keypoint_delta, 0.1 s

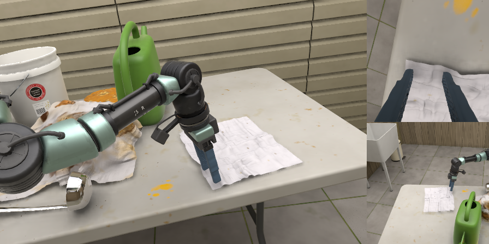R 13 417 525, 16 98 7, -40 0 92, 43. Camera 444, -6 47 88, 99 12 0

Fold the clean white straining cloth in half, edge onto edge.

R507483500506500503486500503
